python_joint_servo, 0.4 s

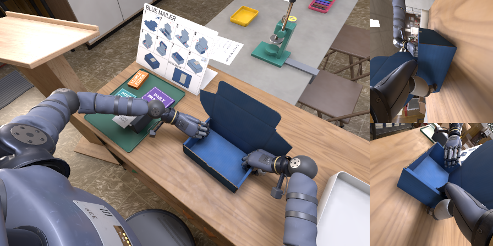R joints 46 23 -48 68 81 -78 -71, 553 -101 17, 0 1 -100, -11 99 1, 13, tips 16 38 124, 21 66 125, 4 65 125, -13 63 122, -27 63 109. L joints 33 53 -61 100 93 -20 -92, 537 151 34, 67 -17 -72, 8 98 -17, 13, tips 16 -37 124, 21 -64 125, 4 -65 125, -12 -62 121, -27 -65 109. Torso joints 721. Base. Camera 213 -135 794, 34 41 -85, 73 -68 -4
right.servo_j([0.805, 0.407, -0.832, 1.189, 1.414, -1.356, -1.235])
right.gripper.move(0.013)
right.move_thumb(0.016, 0.038, 0.124)
right.move_index(0.021, 0.066, 0.125)
right.move_middle(0.004, 0.065, 0.125)
right.move_ring(-0.013, 0.063, 0.122)
right.move_little(-0.027, 0.063, 0.109)
left.servo_j([0.578, 0.927, -1.066, 1.749, 1.622, -0.342, -1.613])
left.gripper.move(0.013)
left.move_thumb(0.016, -0.037, 0.124)
left.move_index(0.021, -0.064, 0.125)
left.move_middle(0.004, -0.065, 0.125)
left.move_ring(-0.012, -0.062, 0.121)
left.move_little(-0.027, -0.065, 0.109)
torso.move(0.721)
base.move(0.000, 0.000, 0.000)

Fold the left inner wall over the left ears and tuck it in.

right.servo_j([0.804, 0.405, -0.833, 1.176, 1.410, -1.354, -1.239])
right.gripper.move(0.012)
right.move_thumb(0.015, 0.038, 0.123)
right.move_ring(-0.013, 0.061, 0.122)
right.move_little(-0.028, 0.063, 0.109)
left.servo_j([0.547, 0.906, -1.041, 1.724, 1.730, -0.383, -1.729])
left.gripper.move(0.000)
left.move_thumb(0.015, -0.040, 0.124)
left.move_middle(0.004, -0.066, 0.125)
left.move_little(-0.027, -0.064, 0.109)
base.move(0.000, 0.000, 0.001)
